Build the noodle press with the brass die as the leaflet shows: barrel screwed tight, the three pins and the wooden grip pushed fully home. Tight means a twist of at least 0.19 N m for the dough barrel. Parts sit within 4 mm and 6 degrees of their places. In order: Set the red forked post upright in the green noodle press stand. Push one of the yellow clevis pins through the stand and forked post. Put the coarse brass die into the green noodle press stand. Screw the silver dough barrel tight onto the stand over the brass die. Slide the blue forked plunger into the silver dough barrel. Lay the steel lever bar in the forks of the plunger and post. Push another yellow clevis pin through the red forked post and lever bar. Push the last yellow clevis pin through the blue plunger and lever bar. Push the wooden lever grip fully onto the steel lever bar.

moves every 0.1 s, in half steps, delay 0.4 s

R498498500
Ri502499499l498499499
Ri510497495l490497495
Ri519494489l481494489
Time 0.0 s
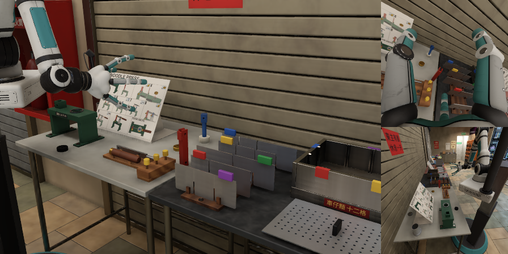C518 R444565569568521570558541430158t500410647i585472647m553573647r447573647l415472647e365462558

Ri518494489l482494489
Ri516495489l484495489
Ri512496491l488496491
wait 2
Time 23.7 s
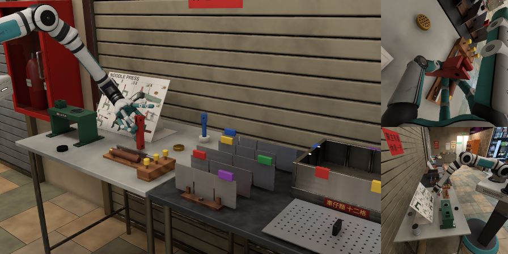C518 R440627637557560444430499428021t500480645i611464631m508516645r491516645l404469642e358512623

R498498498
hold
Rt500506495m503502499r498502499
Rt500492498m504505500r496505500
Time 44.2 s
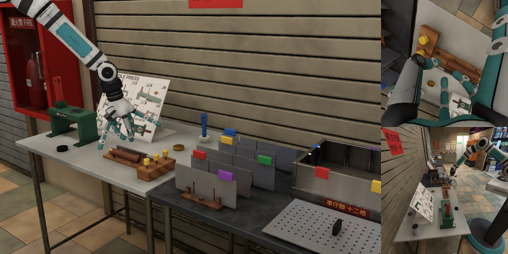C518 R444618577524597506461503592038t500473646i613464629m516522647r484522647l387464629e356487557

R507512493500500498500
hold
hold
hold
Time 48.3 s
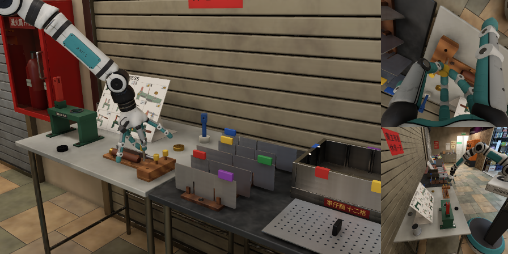C518 R449621575521597507448506586016t500484646i600467640m509512646r490513646l403468641e360492556

R394500552453432513500
R401494545452432508500
R413488538453432504500
R423482536451430500500
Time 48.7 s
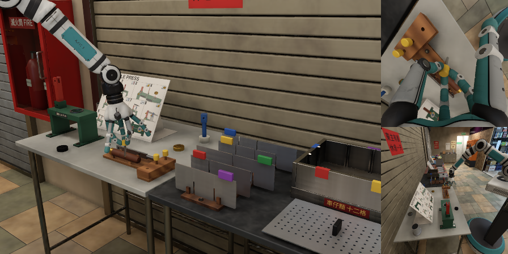C518 R429623588513599489419517557016t500484646i600467640m509512646r490513646l409470644e353488570

R431480537452430496500
R440476543454430495500
R446474548455430491500
R448472558458430485500
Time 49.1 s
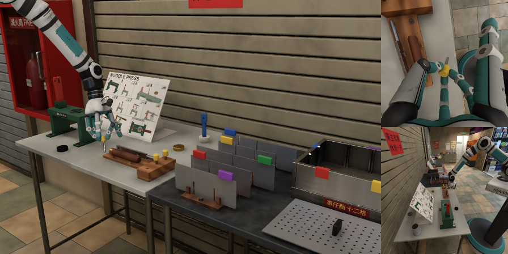C518 R409621597521590462403523500016t500484646i600467640m509512646r490513646l410470645e342485585

R448472569460428483500
R447472578462426482500
R441476586465426480500
R432482590471428479500
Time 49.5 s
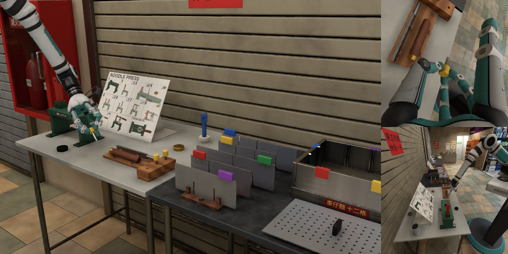C518 R396615610556569453425517436016t500484646i600467640m509512646r490513646l410470645e328484597

R426488593475430480500
R420492590479434480500
R417496584483438483500
R412502577486442484500
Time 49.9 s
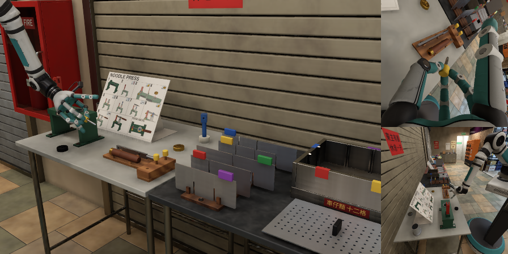C518 R385609627582550474467504406016t500484646i600467640m509512646r490513646l410470645e314485607

R407506572488444486500
R402510567490446488500
R399514560492448489500
R396518552494448489500i499500500m489482487l501501500
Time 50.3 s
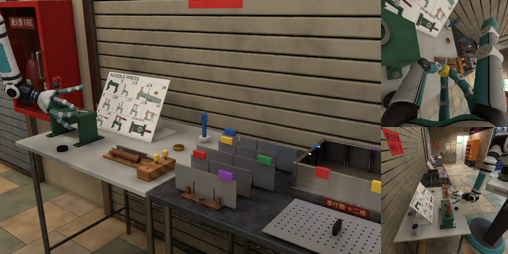C518 R368608648593536511516490402016t500484646i600467640m509512646r490513646l410470645e301488613

R395518546493450491500
R404520541495454493500
R421518540497460495500i496501502
R462512534496476497500i494502503
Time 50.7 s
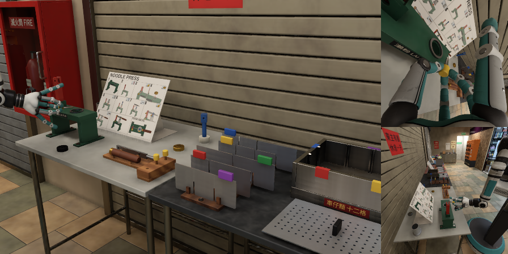C518 R342611666582529550556478420016t500484646i600467640m509512646r490513646l410471645e289492617

R501504529
R514500514i495502503
R508498503i495502502
hold
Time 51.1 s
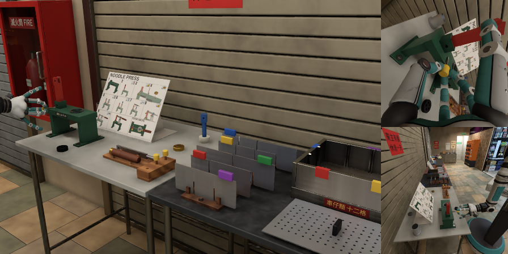C518 R324615675566528569575472440015t500484646i597468641m509512646r490513646l411471645e283496620

R502498498500498500500
hold
hold
hold
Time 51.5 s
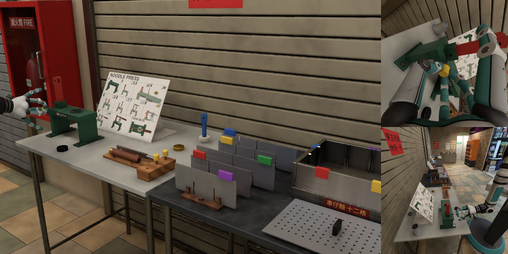C518 R326615678566528570575472440015t500484646i590470644m509512646r490513646l411471645e284496620

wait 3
R503500496
hold
R500498498
hold
hold
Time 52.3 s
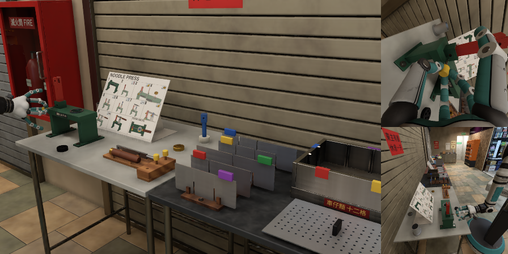C518 R326615678565528571576472441015t500484646i589471645m509512646r490513646l411471645e285497620

R504498501504500499500
R506498503507500497500
R506498503505500497500
R507496505505500497500
R507498505
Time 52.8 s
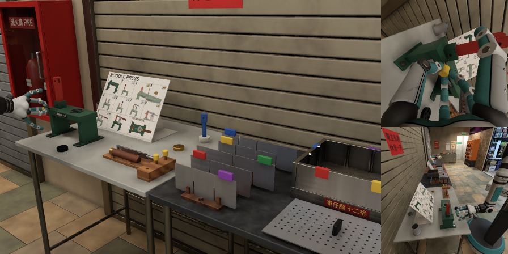C518 R326615678565526571576473441015t500484646i589471645m509512646r490513646l411471645e285497620

R507498505
R507498505
R507498505
R507498505
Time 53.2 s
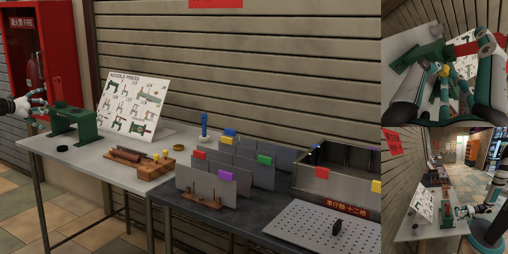C518 R328615680566523572575473440015t500484646i589471645m509512646r490513646l411471645e286499621

R507498507
R507498507
R507498507
R507498505r511481487
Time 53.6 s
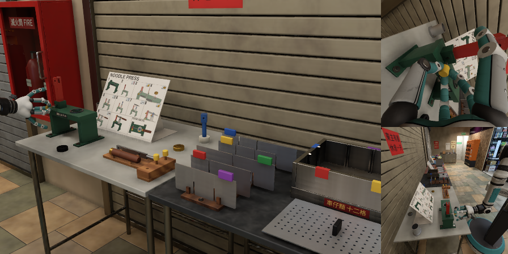C518 R329615681566523572575473440015t500484646i589471645m509512646r491513646l411471645e288499621

R507498505
R507498505
R507498507
R507498507
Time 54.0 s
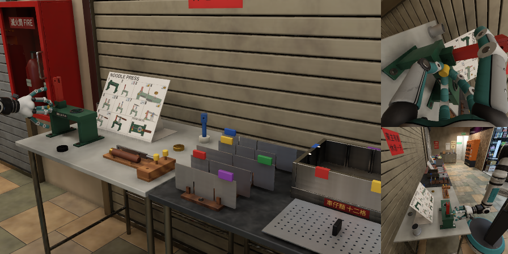C518 R331615683566523572575473440015t500484646i589471645m509512646r490513646l411471645e289500621

R507498505
R507498505
R507500507
R507500507
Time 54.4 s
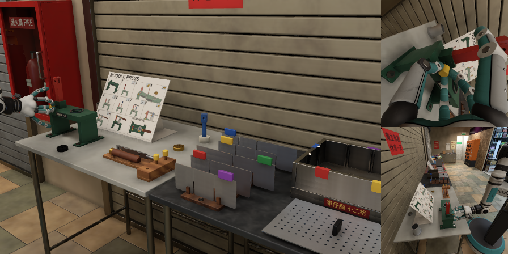C518 R332615686566523572575473440016t500484646i589471645m509512646r490513646l411471645e290500621

R507498505
R507498505
R507498507
R505498505
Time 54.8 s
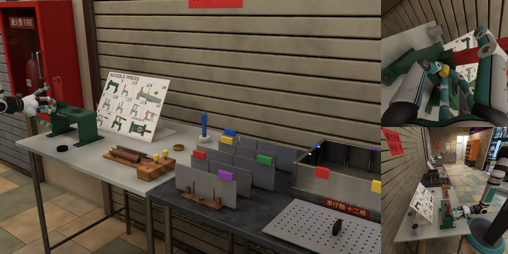C518 R334615687566523572575473440016t500484646i589471645m509512646r490513646l411471645e291500621

hold
R500498498
hold
hold
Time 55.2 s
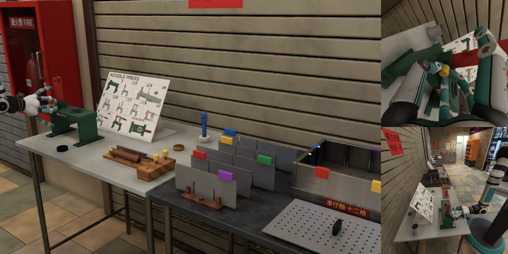C518 R334615688566523572575473440015t500484646i589471645m509512646r490513646l411471645e291500621

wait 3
R502500498t500515492m493489493r507488493
Rt500503499m499498499r501498499
Rt500499500m500501500r499500500
Rm500501500r499501500
Rt500500499m500501500
Rt500500499m501501500r499501500
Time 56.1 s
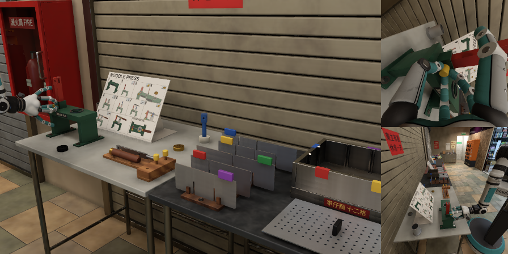C518 R334615688566523572575473440016t500483646i589471645m509512646r490513646l411471645e292500621

Rt500497499i503499499m503505500r496504500l497499499
Rt500494500i512496493m505508501r494506500l489496494
Rt500494500i516495491m506509501r493507500l487496492
Rt500497501i516495490r493506501l487496492
R497498493i513496491m505507501r493505501l489496492
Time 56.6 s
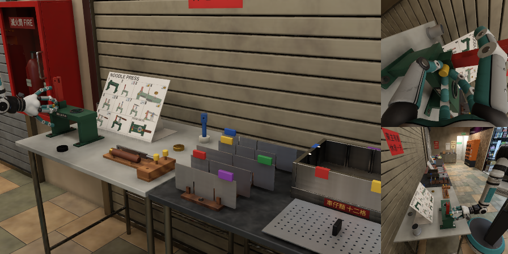C518 R334615688566523572575473440019t500481646i589471645m510513646r490515646l411471645e292501621

R490498484t500501500i508497493m505506502r493503502l492497494
R481492470t500501500i505498495m501501501l493497494
R470480459m499497501l495498496
R469462454i504499496m498496500r501498500l496499497
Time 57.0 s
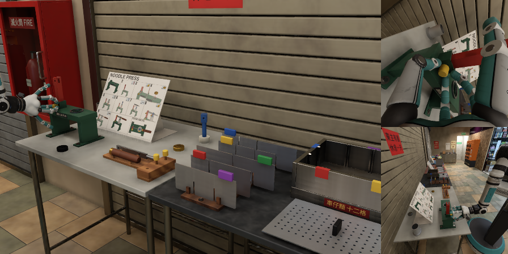C518 R334615688566523572575473440032t500475646i606466635m513519645r488520645l397467637e291500621

R476432460i504499496m498497500r503497500
R483408467r504497500l499500499
R491392470
R492384472
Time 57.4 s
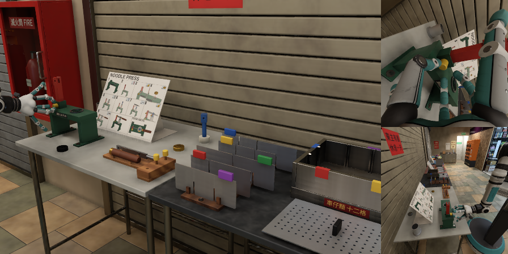C518 R329612681566524572575473440037t500476647i608464633m516522647r482522647l389464631e287495619

R492384472
R492388472
R494396475
R495414479
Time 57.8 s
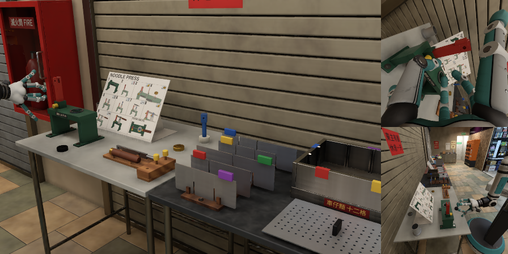C518 R326591674565524572575473440032t500476647i609465633m514520647r486519647l388463630e285474603

R498442486
R499466492
R500484498
hold
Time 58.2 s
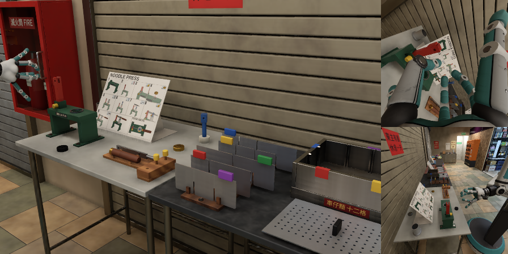C518 R324567669565523572575473440032t500476647i609465633m514520647r486519647l388463629e284458581

hold
hold
Rt500498500i503499497m501501500r499502500
Rt500485505i498501502m509512504r491512504l505502505
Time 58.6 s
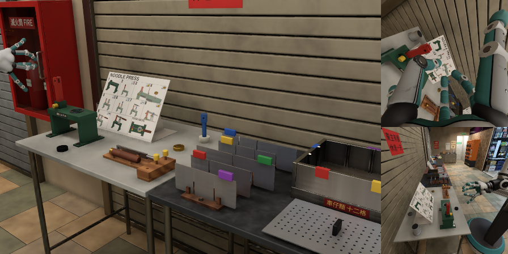C518 R324561668566523572575473440032t500476647i609465633m514520647r486519647l388463629e284455576

Rt500466506i489504508m522531506r478531506l515505511
Rt500447502i481506511m532545501r467545501l523507515
Rt500451496i480506511m530542496r469542496l522507513
hold
Rt500483495m510513495
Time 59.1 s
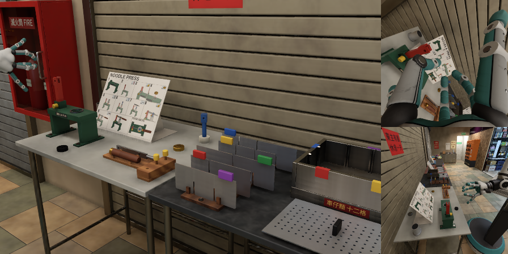C518 R324561668566523572575473440047t500468650i607465634m519525649r482525649l390464631e284456576

hold
Rr499502499
Rt500500499 B501501500
Rt500501500 B507505500
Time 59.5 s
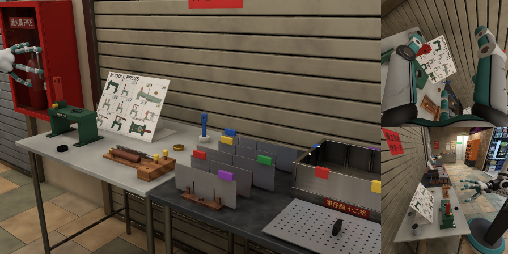C518 R324561668566523572575473440158t500412647i587472646m551571648r448571648l413472646e284456576

B516512500
B527520501
B535527501
B542532500
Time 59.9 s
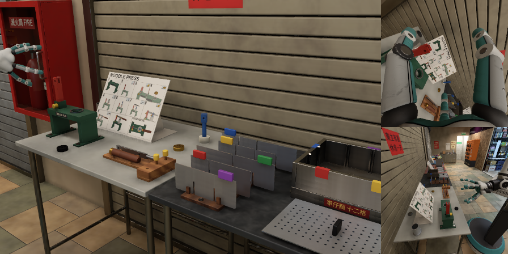C518 R324560668566523572575473440158t500409646i586472646m553573646r447573647l414472646e285456577

B547536500
B549537501
B549537501
B547536501
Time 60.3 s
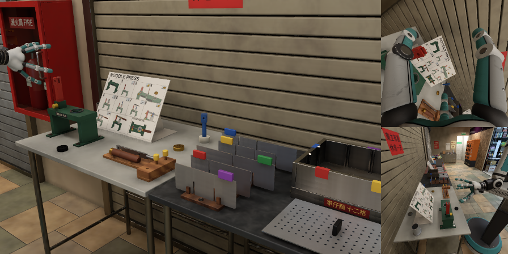C518 R337561678566523572575473440158t500409646i586472646m553573646r447573647l414472646e299456589

B543533501
B536528500
B529522500
B520515500
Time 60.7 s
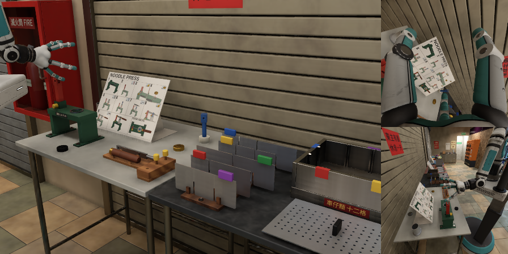C518 R358561696565523572575473440158t500409646i586472646m553573646r447573647l414472646e320456606

B510507500
hold
hold
hold
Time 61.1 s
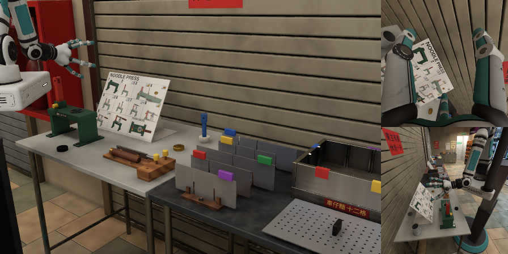C518 R373561708565523572576473440158t500409646i586472646m553573646r447573647l414472646e334455616

hold
hold
hold
hold
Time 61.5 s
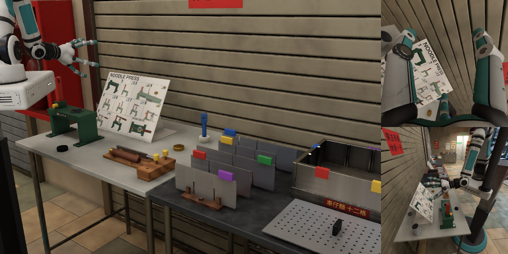C518 R373560708565523572575473440158t500409646i586472647m553573646r447573647l414472646e334455616

R503498496t500501500m499499500
R513502494502506502500t500504500i496502500m497497500r502497500l504502500
R528508488501514506500t500508500i493503500m496494500r504494500l508503500
R554518479502528512500t500510500i490503500m494492500r506492500l510503500
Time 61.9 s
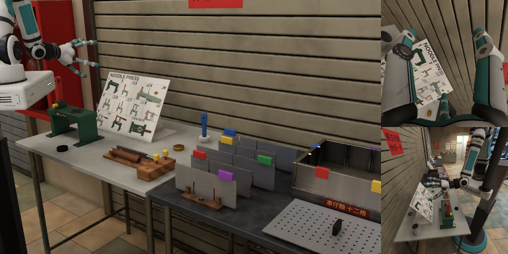C518 R374561709565523572575473440158t500409646i586472647m553573646r447573647l414472646e334456617

R577524466503540517500t500511500i490503500m494492500r506492500l510503500
R591530454507548521500t500509500i490503500m494491500r506492500l510503500
R594536445508552524500t500506500i490503500m494491500r506492500l510503500
R591538438509554522500t500505500i489504500m493491500r506492500l510503500
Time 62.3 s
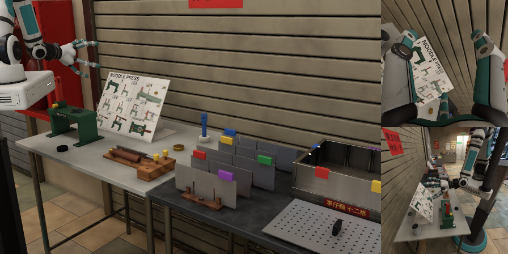C518 R378562707570525567571476434153t500416647i580474647m549568647r450568647l420474647e335456619

R588538431509558522500t500505500i489504500m493491500r506492500l511504500
R583540426511558522500t500507500i489504500m493491500r506492500l511504500
R578544422513560522500t500508500i490503500m493491500r506491500l511504500
R572544417515562521500t500508500i489503500m493490500r506491500l511503500
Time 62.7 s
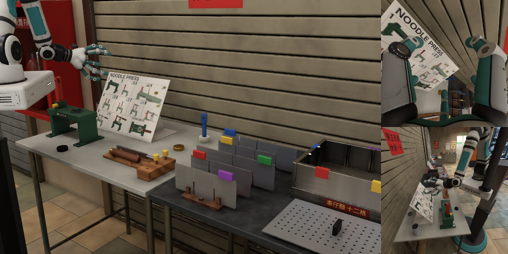C518 R401571694586537535541491409126t500427647i566478647m541556647r458557647l434478647e341459623

R567548416515564521500t500508500i489503500m493490500r507491500l511503500
R561552413519568521500t500509500i489504500m493490500r507491500l511504500
R557552412521570520500t500509500i490503500m497496500r507491500l506502500
R550554415523574518500t500509500i495502500m497496500r503496500l505502500
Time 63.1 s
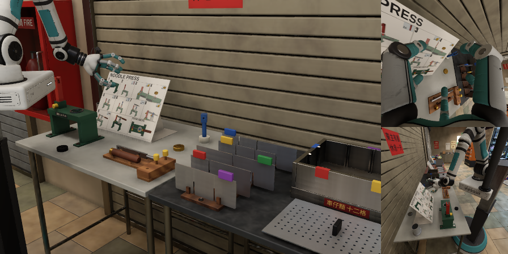C518 R419582676587550499496504400103t500436647i554482647m533545647r465547647l446483647e349462627

R546556420526576516500t500510500i496501500m498497500r503495500l504501500
R544556428528576515500t500510500
R543556438530576513500t500506498i490504497m494491497r507490497l510503497
R543556450533574511500t500501500i499500500m500499500r501499500l501500500
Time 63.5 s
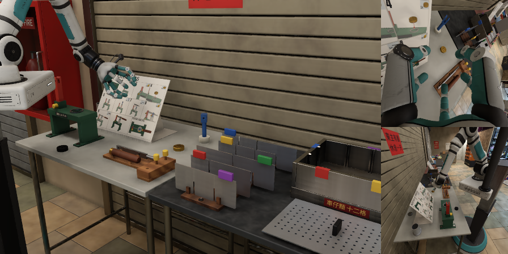C518 R430593659571563469451513414083t500446647i543486647m527538647r472538647l455486647e362467630

R545554459533574507500t500501500i500500499m500499500r501500500l501500500
R552552468534574506500i504499501m502504501r498504501l496499501
R558550477536574504500t500502500r499502500
R570548483536574500500
